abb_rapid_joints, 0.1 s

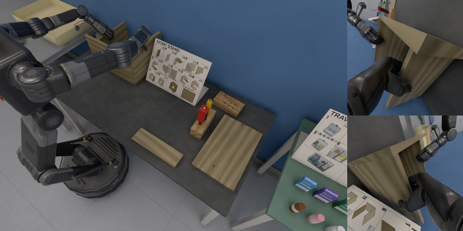R joints 83 11 -106 40 135 -43 -106, 664 -37 222, 52 4 -86, -22 97 -9, 34, tips 15 22 124, 21 71 126, 4 71 126, -13 72 121, -28 74 109. L joints 57 33 -46 46 92 -64 -112, 638 294 181, 51 3 -86, 6 100 7, 34, tips 14 -22 124, 22 -71 126, 4 -71 125, -13 -71 122, -27 -74 109. Torso joints 378. Base. Camera -59 -890 1050, 44 36 -83, 63 -77 0
T_ROB_R: MoveAbsJ [82.6,11.2,-105.5,40.4,134.7,-43.0,-106.1], vmax, fine, tool0;
T_ROB_R: g_MoveTo 34.4;
T_ROB_R: Set_thumb [14.6,21.9,124.3];
T_ROB_R: Set_index [21.2,71.4,125.7];
T_ROB_R: Set_middle [4.2,71.2,125.7];
T_ROB_R: Set_ring [-12.6,71.5,121.5];
T_ROB_R: Set_little [-28.1,73.9,109.0];
T_ROB_L: MoveAbsJ [56.7,33.1,-45.6,45.9,92.4,-63.9,-112.2], vmax, fine, tool0;
T_ROB_L: g_MoveTo 34.4;
T_ROB_L: Set_thumb [14.5,-22.0,124.4];
T_ROB_L: Set_index [21.6,-71.4,125.9];
T_ROB_L: Set_middle [3.6,-71.4,125.2];
T_ROB_L: Set_ring [-12.8,-71.4,121.6];
T_ROB_L: Set_little [-27.2,-73.9,108.8];
Set_torso [377.6];
Set_base [0.0,0.0,0.0];

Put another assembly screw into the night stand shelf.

T_ROB_R: MoveAbsJ [87.5,16.6,-108.0,52.5,132.0,-39.8,-98.2], vmax, fine, tool0;
T_ROB_R: g_MoveTo 34.5;
T_ROB_R: Set_thumb [14.8,21.1,124.3];
T_ROB_R: Set_index [21.9,71.9,125.7];
T_ROB_R: Set_middle [4.2,71.1,125.7];
T_ROB_R: Set_ring [-12.6,71.6,121.5];
T_ROB_R: Set_little [-28.0,74.0,108.9];
T_ROB_L: MoveAbsJ [55.6,35.7,-45.5,51.7,92.0,-64.2,-108.5], vmax, fine, tool0;
T_ROB_L: g_MoveTo 34.5;
T_ROB_L: Set_thumb [14.6,-22.1,124.4];
T_ROB_L: Set_index [21.6,-71.5,125.8];
T_ROB_L: Set_middle [3.6,-71.0,125.9];
T_ROB_L: Set_ring [-12.7,-71.2,121.8];
T_ROB_L: Set_little [-27.1,-74.0,108.7];
Set_base [0.2,0.0,0.0];
